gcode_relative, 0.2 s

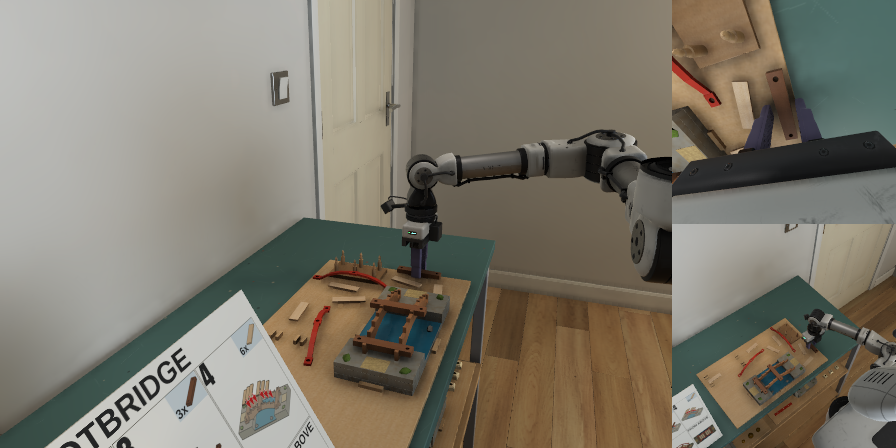R 662 -268 28, 0 0 -100, -5 -100 0, 30. Base. Camera 416 765 529, 37 -86 -35, -92 -39 -3

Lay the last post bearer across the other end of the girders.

G91 G1 X0.0 Y0.1 Z-2.1
